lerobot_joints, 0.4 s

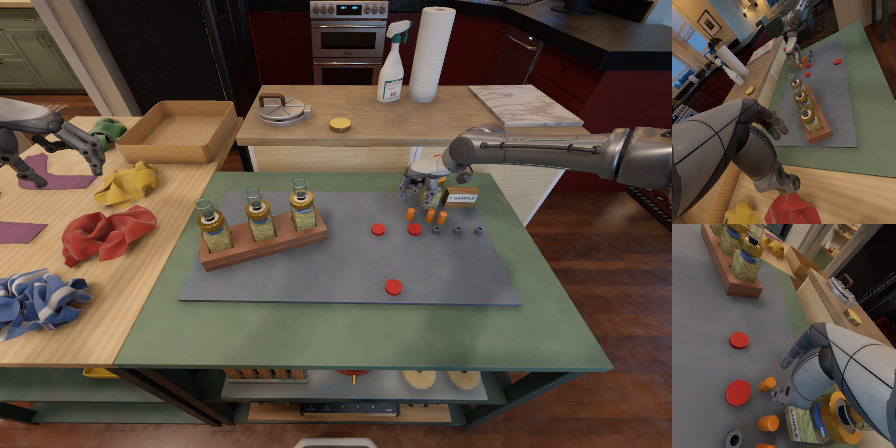R joints 79 58 -89 89 106 -34 -20, 727 -217 85, 0 0 -100, 54 84 0, 19, tips 14 26 134, 16 75 135, 7 47 80, -11 44 71. L joints 38 96 -22 101 124 -73 -38, 545 481 305, 0 0 -100, -54 84 0, 67, tips 12 -9 134, 25 -93 136, 7 -93 135, -11 -43 71. Torso joints 680. Base. Head 0 46. Camera 136 1 600, 69 0 -72, 0 -100 0
{"right_j1.pos": 78.6, "right_j2.pos": 58.2, "right_j3.pos": -89.4, "right_j4.pos": 88.7, "right_j5.pos": 106.3, "right_j6.pos": -34.2, "right_j7.pos": -20.1, "right_grip.pos": 19, "right_thumb_x.pos": 14.5, "right_thumb_y.pos": 25.7, "right_thumb_z.pos": 134.1, "right_index_x.pos": 16.4, "right_index_y.pos": 75.3, "right_index_z.pos": 135.5, "right_middle_x.pos": 6.6, "right_middle_y.pos": 47.1, "right_middle_z.pos": 80.4, "right_ring_x.pos": -10.8, "right_ring_y.pos": 43.6, "right_ring_z.pos": 71.4, "left_j1.pos": 38.0, "left_j2.pos": 96.4, "left_j3.pos": -21.7, "left_j4.pos": 101.5, "left_j5.pos": 123.9, "left_j6.pos": -72.5, "left_j7.pos": -38.1, "left_grip.pos": 65, "left_thumb_x.pos": 11.8, "left_thumb_y.pos": -9.1, "left_thumb_z.pos": 134.0, "left_index_x.pos": 25.4, "left_index_y.pos": -92.9, "left_index_z.pos": 135.5, "left_middle_x.pos": 6.8, "left_middle_y.pos": -92.6, "left_middle_z.pos": 135.4, "left_ring_x.pos": -10.5, "left_ring_y.pos": -43.3, "left_ring_z.pos": 71.4, "t1.pos": 680.4, "forward.pos": 0.0, "left.pos": 0.0, "turn_left.pos": 0.0, "pan.pos": 0.1, "tilt.pos": 45.8}

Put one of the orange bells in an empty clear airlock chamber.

{"right_j1.pos": 77.0, "right_j2.pos": 56.9, "right_j3.pos": -90.8, "right_j4.pos": 87.5, "right_j5.pos": 106.1, "right_j6.pos": -32.0, "right_j7.pos": -21.2, "right_grip.pos": 17, "right_thumb_x.pos": 14.5, "right_thumb_y.pos": 26.7, "right_thumb_z.pos": 134.1, "right_index_x.pos": 16.3, "right_index_y.pos": 74.3, "right_index_z.pos": 135.5, "right_middle_x.pos": 6.5, "right_middle_y.pos": 47.0, "right_middle_z.pos": 80.9, "right_ring_x.pos": -10.8, "right_ring_y.pos": 43.6, "right_ring_z.pos": 72.1, "left_j1.pos": 38.0, "left_j2.pos": 96.4, "left_j3.pos": -21.7, "left_j4.pos": 101.5, "left_j5.pos": 123.9, "left_j6.pos": -72.6, "left_j7.pos": -38.1, "left_grip.pos": 65, "left_thumb_x.pos": 11.7, "left_thumb_y.pos": -9.4, "left_thumb_z.pos": 134.1, "left_index_x.pos": 25.4, "left_index_y.pos": -93.6, "left_index_z.pos": 135.5, "left_middle_x.pos": 6.1, "left_middle_y.pos": -93.2, "left_middle_z.pos": 135.4, "left_ring_x.pos": -10.6, "left_ring_y.pos": -43.9, "left_ring_z.pos": 71.4, "t1.pos": 679.9, "forward.pos": -0.1, "left.pos": 0.0, "turn_left.pos": 0.0, "pan.pos": 0.1, "tilt.pos": 45.8}
